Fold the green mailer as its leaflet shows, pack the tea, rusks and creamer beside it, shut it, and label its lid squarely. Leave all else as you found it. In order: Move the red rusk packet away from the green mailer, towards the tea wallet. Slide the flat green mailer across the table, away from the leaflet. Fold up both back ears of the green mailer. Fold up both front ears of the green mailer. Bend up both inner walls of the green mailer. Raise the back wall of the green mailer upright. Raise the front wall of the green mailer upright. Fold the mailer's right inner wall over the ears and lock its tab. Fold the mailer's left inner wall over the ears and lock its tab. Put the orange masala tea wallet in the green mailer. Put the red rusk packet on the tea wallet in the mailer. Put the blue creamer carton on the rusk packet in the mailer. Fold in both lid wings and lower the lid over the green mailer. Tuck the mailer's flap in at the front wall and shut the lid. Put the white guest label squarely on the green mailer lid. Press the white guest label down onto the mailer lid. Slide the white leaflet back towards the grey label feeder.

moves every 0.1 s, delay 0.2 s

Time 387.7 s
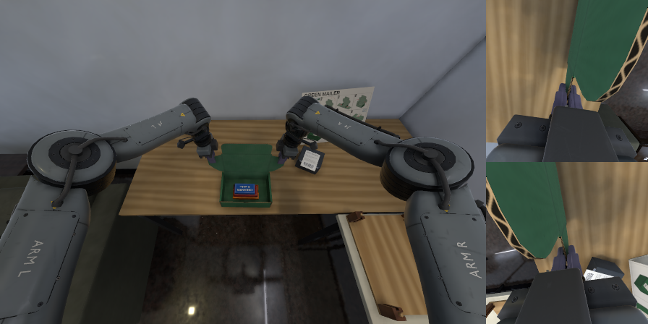C558 R541653349488599498502502600007e577561285 L465653351512599498498498400007e428558286 E500557

hold
R499500496501508500500 L501500496501492500500
R499500493502516500500 L501500492502484500500
R498500491502518500500 L501500490502482500500
R498500491502518500500e518499495 L502500491502482500500
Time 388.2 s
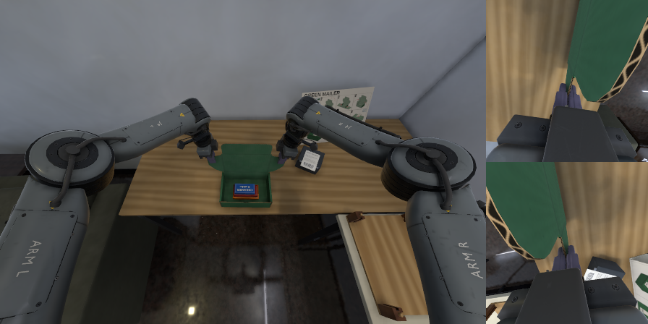C558 R541653348488599500511501599006e582562284 L465653350512599500507499400006e424558286 E500557

R498500491502518501500 L503500492502482499500
R497501492502518501500 L503501492502482499500
R496501492502518501500 L503501491502482499500e489500497
R495501492502518501500 L503501491502482499500
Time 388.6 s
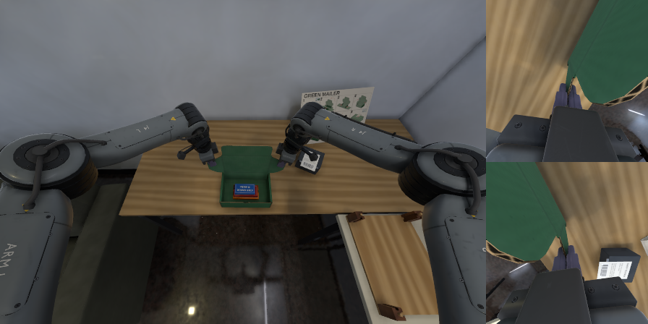C558 R541654345489599507538498593007e589563282 L466654346511599507534503406006e416559284 E500557

R495501492502518501500 L504501492502482499500
R495501492502518502500 L505501493502482498500
R494501493502518502500 L506501493502482498500
R494501493502518501500e502500499 L506501493502482498500
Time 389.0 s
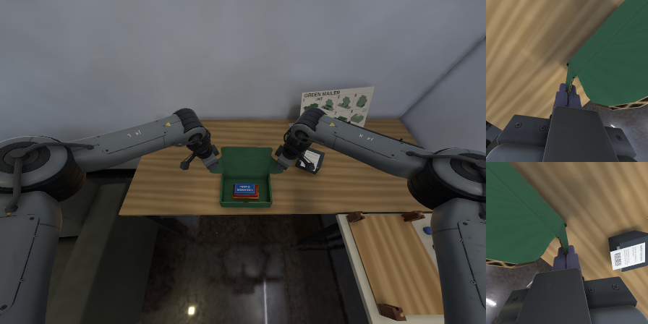C558 R539654341491599513562495578006e594565280 L467653342510599513559505419006e412559283 E500557

R494501494502518502500 L506502494502482498500
R493502494502517502500 L507502494502483498500
R493502494502517502500 L507502494501483498500
R493501495502518502500 L507502494501482498500
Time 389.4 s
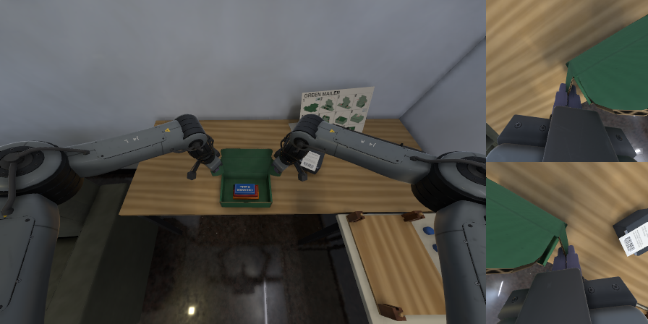C558 R537654338493598519581495558006e595566279 L469654339507598519579506439006e410562283 E500557

R493501496502518502500 L507502495502482498500e503501501
R492502496502517503500 L507502496502483498500
R492502496502517503500 L508502496502483497500
R493502496502517503500 L508502496502482497500
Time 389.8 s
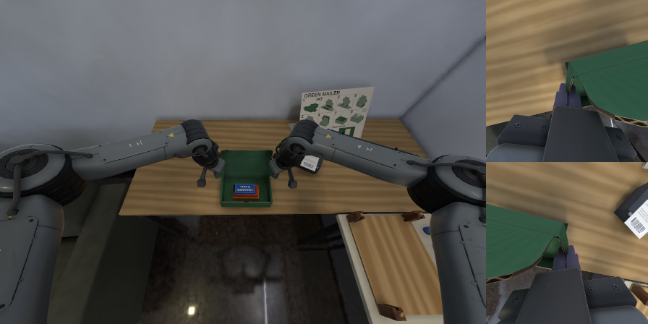C558 R534655336496597524594495533006e595568280 L472654337504597524593505463006e411563283 E500557

R492502496503517503500 L507502496503483497500
R493503496505517503500 L508503495504484497500
R493504495506515503500e499502501 L507505494506485497500
R495505493508512502500e500502500 L506506493508488497500
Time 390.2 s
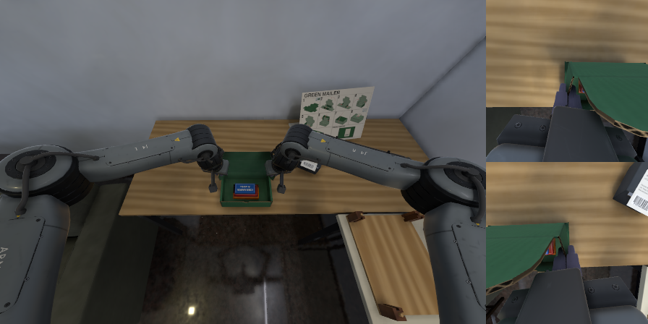C558 R531655334499596529600499507006e593571280 L475655335502596529599501490006e412566284 E500557

R497508491513507501500 L503509491512493498500
R498511488517502500500 L501512488516498499500
R499514487518500500500 L500515486518500500500
R499514488518500500500e510522493 L500516488518500500500e492527496
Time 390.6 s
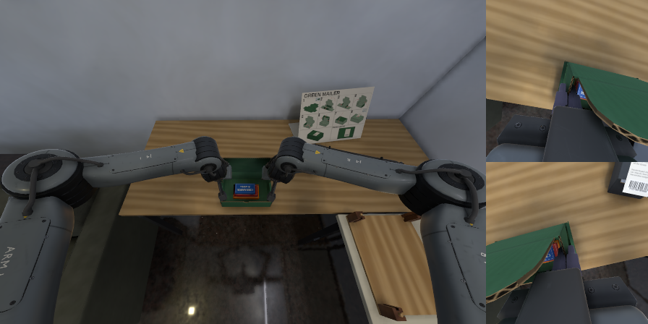C558 R529658331502590544600502491006e595574279 L477658332500590544600498505006e410570283 E500557

R500515490518499500500e512531489 L501516490518501500500e489537492
R499515491518499500500e514533486 L501517490518501500500e488538490
R499515491517500500500e510522490 L501517491517500500500e491530491
R499515492517500499500 L501517492517500500500e498514496
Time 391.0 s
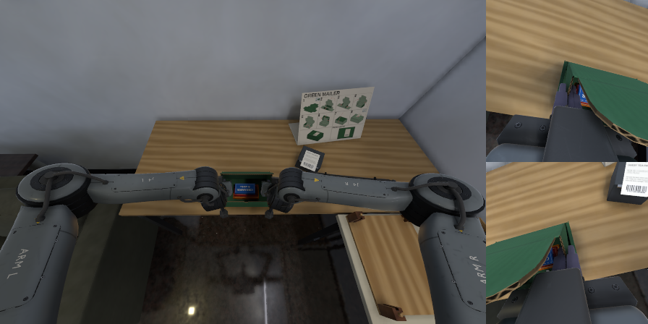C558 R529664326502574567600505492006e601586275 L477664327501574567600496504006e405583280 E500557

R499515494517500499500e476478517 L500517494517501500500e513493507
R500515495517500500500e458474524 L499517495517501500520e532481516
R502509498512500500500e463482518 L498512497512500500500e532486513
R502502500505499500500e484491507
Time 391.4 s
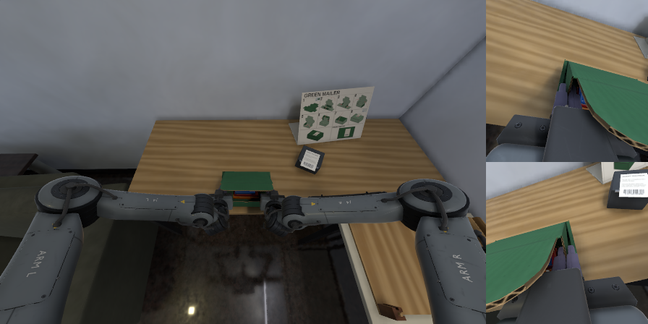C558 R529671323503554584600506493006e591581280 L477671324501553585600494503006e411583282 E500557

hold
R499500500500500500500 L500501500500501501500
hold
hold
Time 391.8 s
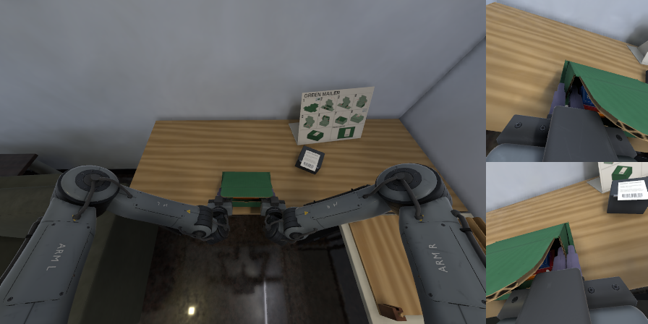C558 R529673323502547588600506494006e587579282 L477673323501547588600494503025e415581283 E500557

L499494488496504500500
L498486472492509500496
L494486472491511499500e484465498
L490491482491509498496e480469495
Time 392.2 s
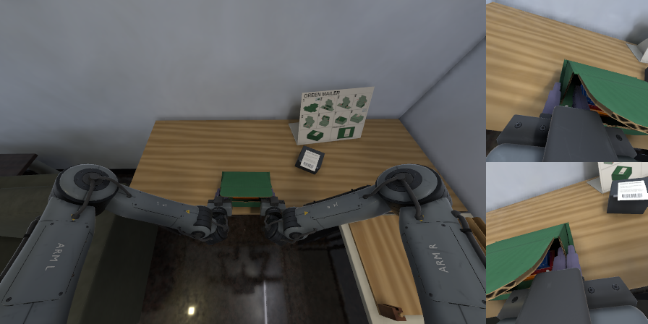C558 R529673323502547588600506494006e587579282 L476671319505550586600494498026e411576283 E500557

Re500500500 L488493490492508497500e458490483
L484491497492509495496e443497473
L480489502491510492500e445489467
Re498499501 L485487508490510491496e453486467
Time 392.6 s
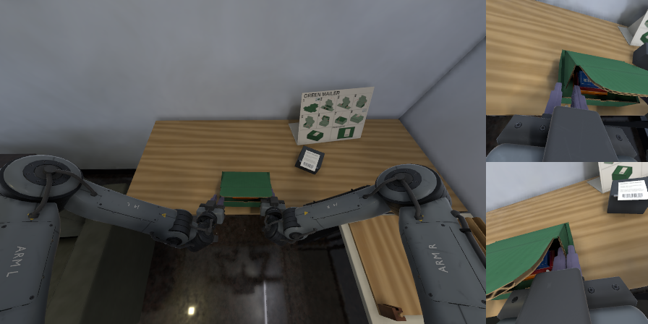C558 R529673323502547588600506494006e587579282 L472667312518561577598489485022e394569276 E500557

L491485510489509491500e461490468
L497483512488509491500e472494474
L502482514488508491496e480498480
L508483516488507491500e491502491
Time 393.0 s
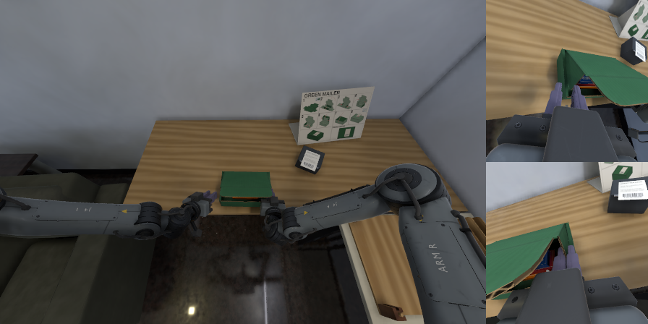C558 R529673322502547588600506494006e587579282 L466660315537568563593473474018e377564263 E500557

L515486517488507492500e499506499
L525493519489506493500
L535500518490504494500
L535506514491503495500
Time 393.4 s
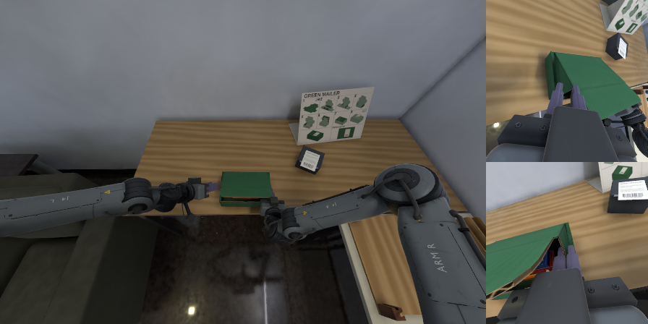C558 R529673322502547588600506494006e587579282 L471653323552572545585456471014e377566263 E500557

R500500500500500500520 L527513507492502496500
L515510502
L505503500499500499497
L501501499
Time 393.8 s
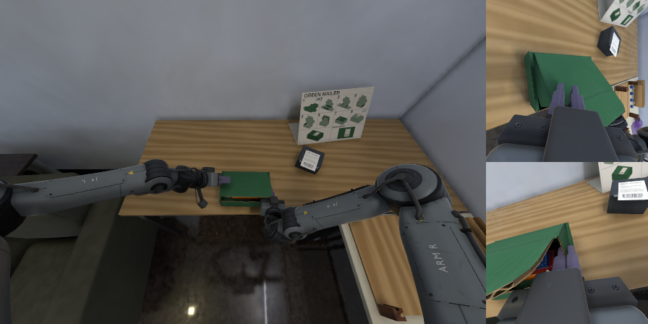C558 R529673322502547588600506494006e587579282 L484656328559573533581447474014e386569271 E500557

hold
R501500500
hold
hold
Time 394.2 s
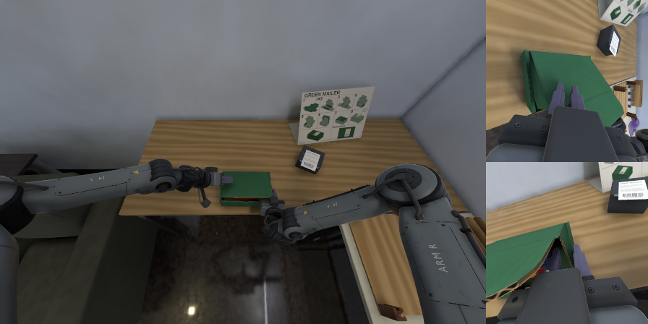C558 R529673322502547588600506494026e587579282 L485657328559573533580447474012e387569271 E500557

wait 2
R501493486498497499503
R502486474496494497500
R504488476493491494500
R504492484491488493506e508472498
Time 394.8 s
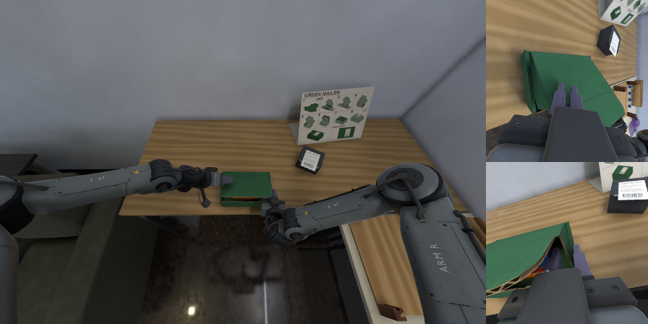C558 R529670318500549587600505497026e589575281 L485657328559573533580447474011e387569271 E500557

R505492487491486493500e507466498
R506491486491485493500e528478488 L500501500
R508488482493484494500e550494475
R509483480495483495504e554498467 L501502498
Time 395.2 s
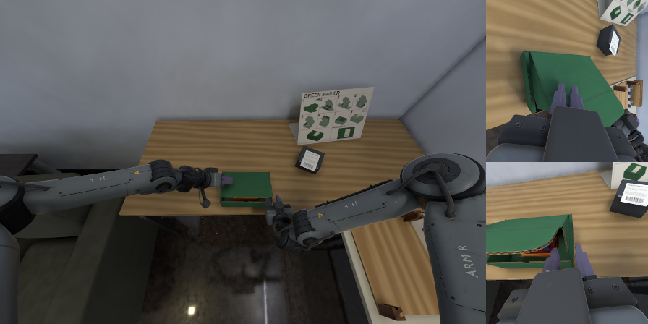C558 R531667311490560579598495517032e597565278 L485657328560573533580447474011e387569271 E500557

R508480480496483496500e550495464 L500507495499501499500
R507478481498483496500e545494462 L500513492498501499500
R505481483500483495500e535495466 L499519491496501498500
R502484486502484494505e526497472 L499522491495501498500
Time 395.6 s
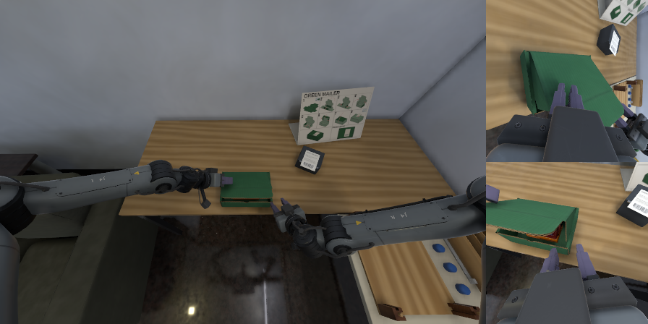C558 R535659302475567570590490542036e619563263 L485659326560573532580446474011e386571271 E500557

R498486490504485494500e519501478 L499523493496501498500
R495489494507485493500e515507483 L499523495496501498500
R492492497509486492500e510516487 L499522496496500498500
R490493498509487492504e510521488 L499519498497500499500
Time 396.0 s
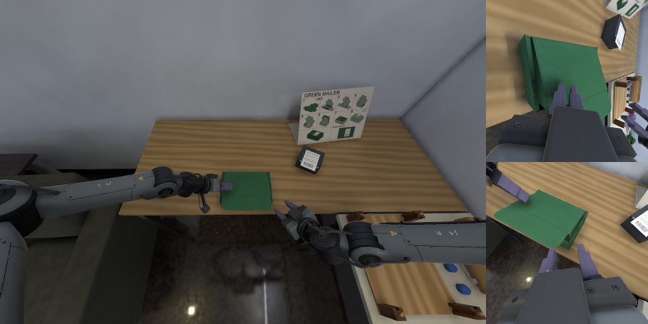C558 R535652296465567565576480562041e628563252 L485668323563573526577441476011e387577271 E500557

R489492498509487492500e508520488 L499511499
R490492498510486492500e507519489 L499501500
R490493498510486492500e506517489 L499486502497500499500
R489493498510487492504e505517490 L500471506495501498500
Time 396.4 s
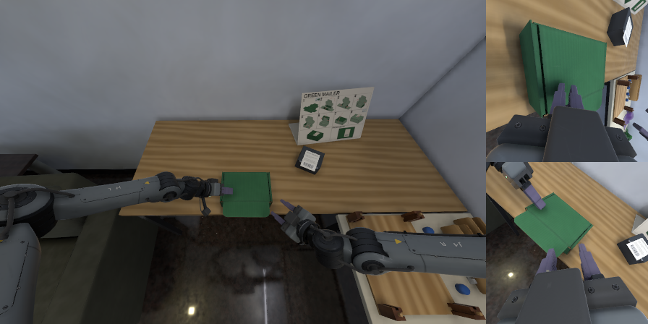C558 R531648295460563567558461572045e632572247 L485674322565572524576439478011e388579271 E500557

R489492499510487492500e504517490 L500465512494501498500
R490492499510486491503e502510494 L500467516494501498500
R490493498510486491500 L501470519495501498500
R490493498510487492500e500505499 L499475520495500498500
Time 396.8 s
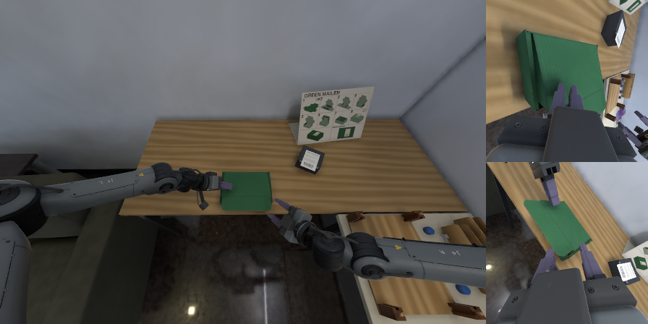C558 R526645294453558567537444574052e634578244 L484662326567572518574436482011e388572272 E500557

R490493498510487492500e500508497 L486484519496497499500e500491501
R490494498509487493500e501502498 L471496517498495499500e490495494
R493496498506492496500 L463507516498493498500
L462516518498492498500
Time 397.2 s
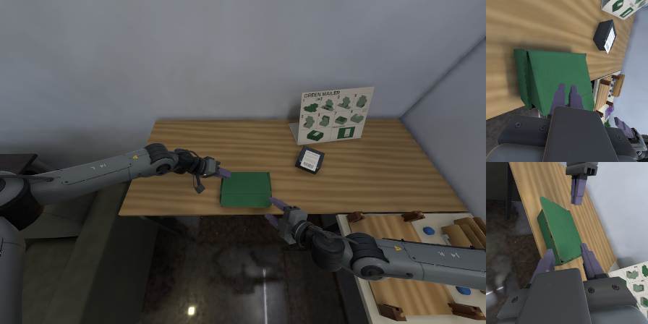C558 R522642294447554565513430570052e634579243 L480653334568572515573433488011e387568271 E500557

L469524522499491498500
L477531526499490498500
L482535528498490498500
L484534527499490498500e515523508
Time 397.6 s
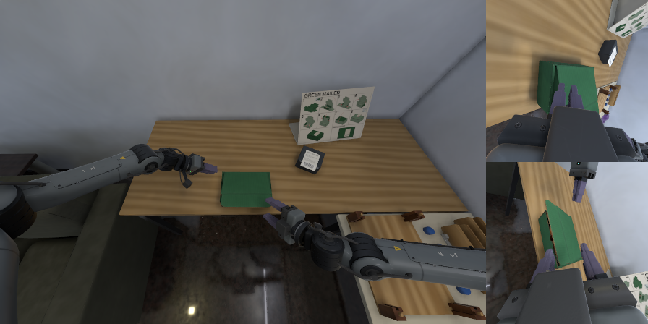C558 R520641293445553565509427568052e634579243 L465662343568570522572431499011e386576270 E500557

L490521517500494499500e510514505
hold
L499500501
L500500500
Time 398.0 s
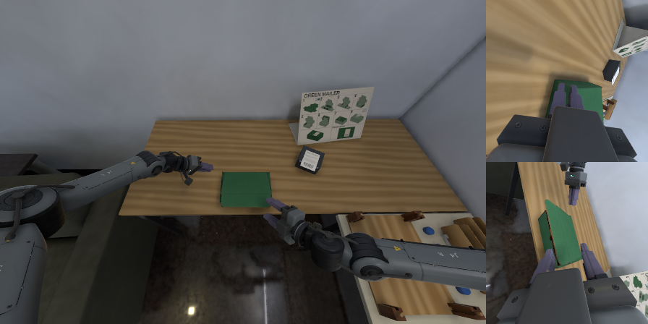C558 R520641293445553565509427568052e634579243 L460673353567569528570429508011e390583272 E500557

R496500500501500500500 L502502501500499499496
R477504498506499499500 L510510503498498497500
R457508496511498498500 L517517507496498495489
R449512497512498498500e449556539 L519520508496498494500
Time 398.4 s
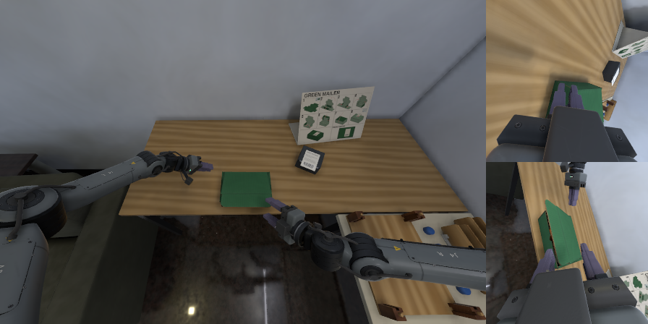C558 R519641294445552566508425566052e630583247 L460674353567568528569428509011e391585272 E500557

R450515498512499498493e441559531 L519521507496497494500
R453519500512499497500e439557520 L519519505497497495500
R456521503512499497476e442548512 L518516503497498496500
R462521509510499498500e454532508 L515513502498498497500
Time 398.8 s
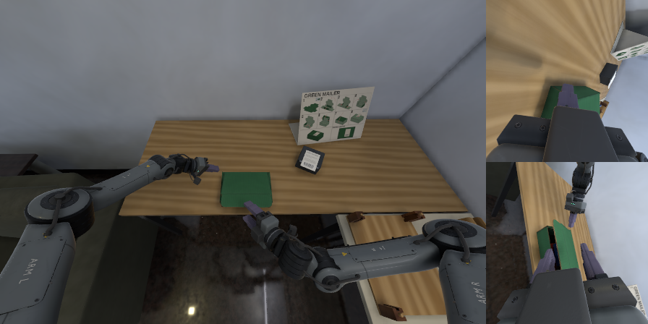C558 R497647292445542572504415552052e607608261 L469683356572564526562423516000e402595275 E500557

R472519516508499499500e468517506 L513511501499498498500
R484518524505500500500e483504506 L512509498499499499500
R494515527502500500500 L510507497
R499509518 L506503498
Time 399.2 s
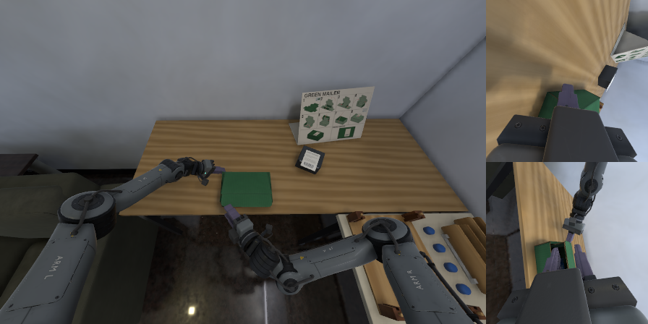C558 R482656298445533577501408540028e592616264 L476688357574562526558421520000e408600275 E500557

R500503506 L502501499
R500500500
R500500499500500500472
hold
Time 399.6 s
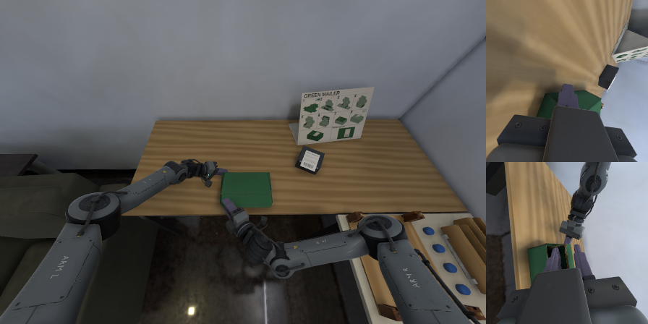C558 R481660304445532577501408539028e592616265 L478690356574562526558421521000e409601275 E500557

R500500500
L500500500
hold
hold
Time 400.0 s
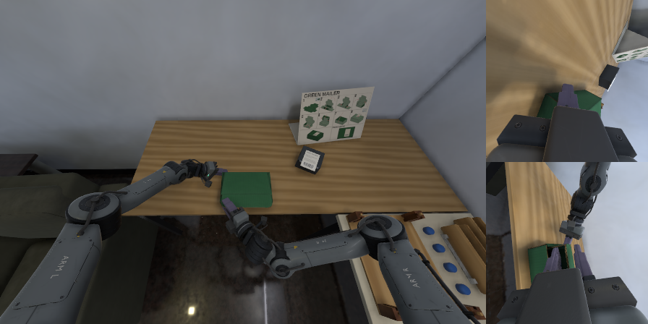C558 R481659304445532577501408539022e592616265 L478690356574562526558421521000e409601275 E500557

hold
hold
R500500500501500500500
R500499501508500500500
R500498502515500500500
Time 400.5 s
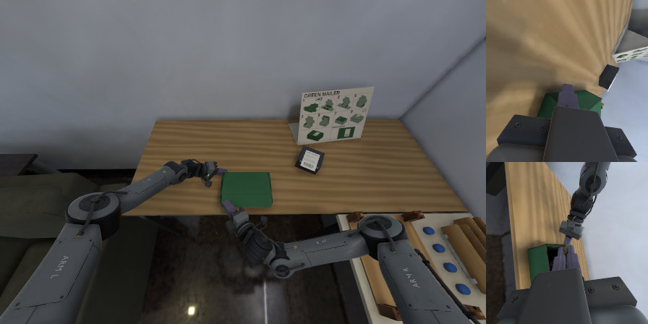C558 R481659304445532577501408539006e591616265 L478690356574562526558421520000e409601275 E500557

R500497503518500500500
R500497504519500500500e490522485
R500497506520500500500e494527478
R500497506520501501500e494526476
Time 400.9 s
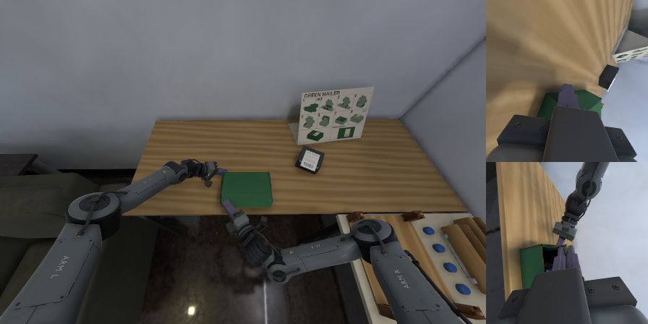C558 R481658305445515582500402518006e587623261 L478690356574562526558421521000e409601275 E500557

R500497508520501501500e491521480
R500498509520501500500e489518483
R500498510520501500500e487516485
R500499510519500501500e485515486
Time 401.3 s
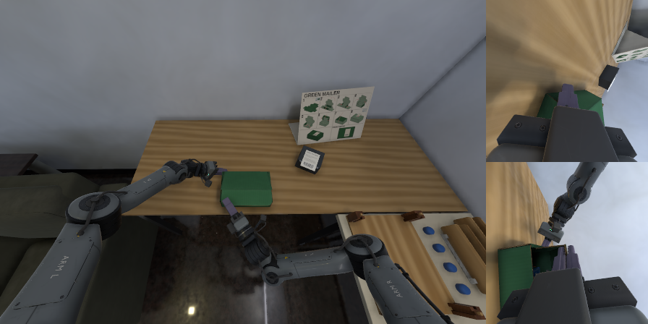C558 R481658307445491583500401489006e584632252 L478690356574562526558421521000e409601275 E500557

R500499511519500501500e484515485
R499499512519500500500e481516484
R499499513518500500500e477515485
R499499513517500501500e475513486
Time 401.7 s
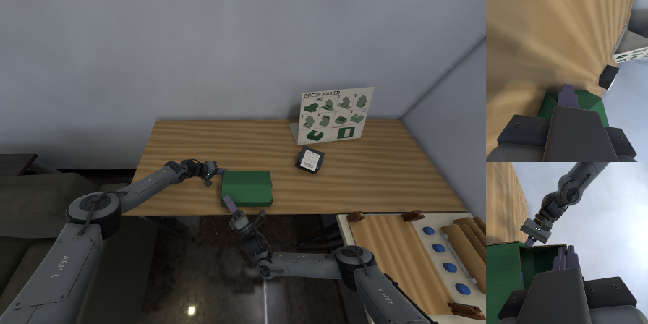C558 R481657311445467576499408460006e577639246 L478690356574562526558421521000e409601275 E500557

R500499509510500501500e482508492
hold
R500500501500501500500
hold
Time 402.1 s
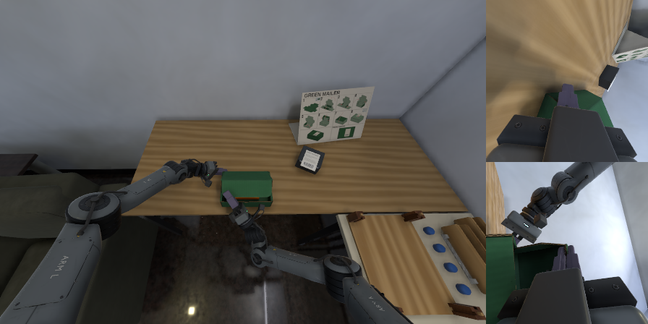C558 R481657315445452568500418443006e571642242 L477690356574562526558421521000e409601275 E500557

R499500501
R499500501500500501514
hold
hold
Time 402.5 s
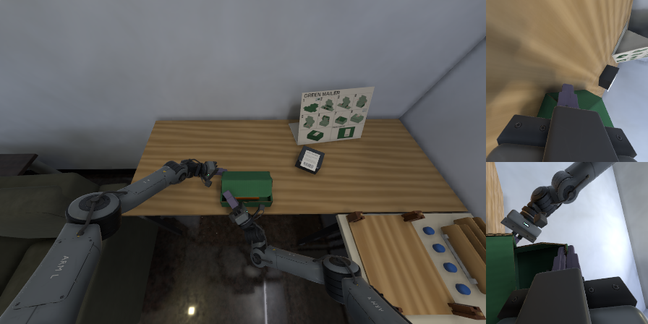C558 R481657315445452569499418442006e570643242 L478690356574562526558421521000e409601275 E500557

hold
hold
hold
R500501501498499500510
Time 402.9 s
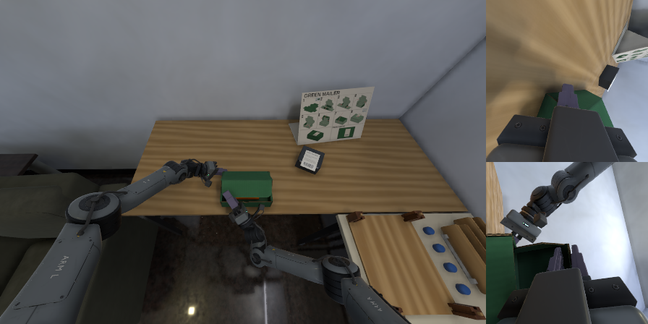C558 R481657315445452569499418442021e570643242 L478690356574562526558421521000e409601275 E500557

R500507503493499500500
R500513506487500500503
R500514507484500500500
R500512507484500500500
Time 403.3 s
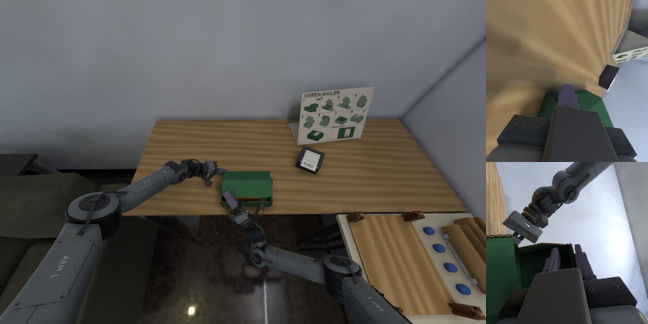C558 R481659316445457572500414449034e572642242 L478690356574562526558421521000e409601275 E500557

R500510508483500500500
R500508507482500500509
R500505503482500500500
R500500498483500499508
